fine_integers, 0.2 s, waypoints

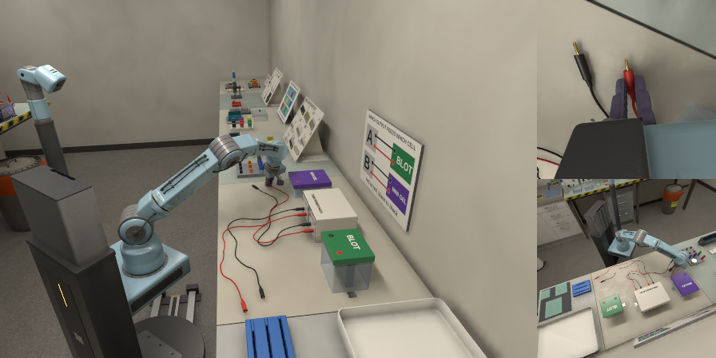R 664 -153 20, 9 31 -95, 96 -28 0, 11. Base. Camera -526 -983 749, 74 51 -44, 56 -83 -2
66395,-15289,2048,-23355,-17522,-3826,1059,0,0,0

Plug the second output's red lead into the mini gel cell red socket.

66478,-16241,4495,-24069,-18610,-2200,0,-4,-6,1
